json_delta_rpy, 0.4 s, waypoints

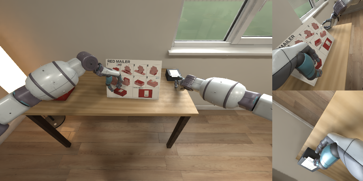R 948 -369 854, 100 -2 -8, -8 0 -100, 25, tips 22 35 153, 30 81 154, 6 81 154. L 753 143 935, -7 -3 -100, -71 71 3, 31, tips 21 -32 153, 30 -83 154, 5 -83 154. Base. Head 0 43. Camera 214 0 1411, 73 0 -68, 0 -100 0

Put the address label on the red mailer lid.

{"right": {"position": {"x": 9.1, "y": 3.1, "z": -2.2}, "grip": 0.22, "thumb": {"thumb_x": -0.1, "thumb_y": -0.5, "thumb_z": -0.1}}, "left": {"position": {"x": 0.2, "y": 0.3, "z": -0.1}, "thumb": {"thumb_x": 0.2, "thumb_y": 0.0, "thumb_z": 0.0}, "index": {"index_x": 0.0, "index_y": 0.9, "index_z": 0.0}, "middle": {"middle_x": 0.0, "middle_y": -0.1, "middle_z": 0.0}}, "base": {"forward": 0.1, "left": 0.3, "turn_left": 0.0}, "head": {"pan": 0.0, "tilt": 0.1}}
